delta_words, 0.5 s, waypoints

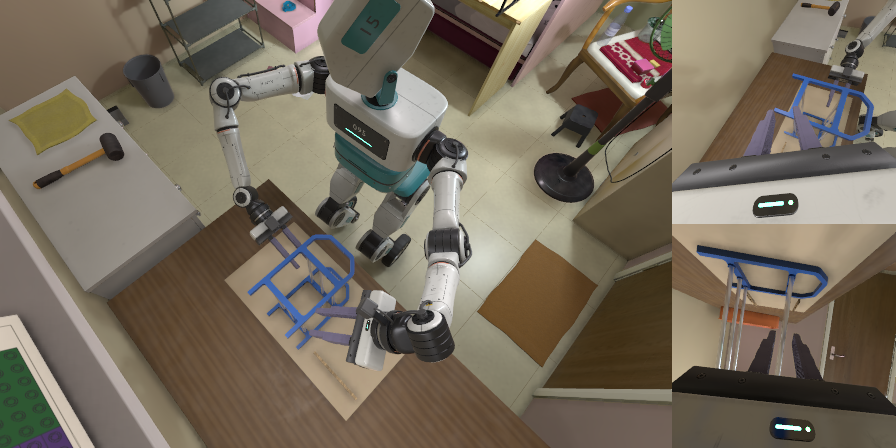R -97 1009 349, 65 34 -67, 72 1 70, 31. L -26 736 119, -68 71 19, 26 0 96, 34. Base. Camera 1162, 1 91 42, 100 -1 0

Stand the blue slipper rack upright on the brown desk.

R right 67 near 68 B500500500
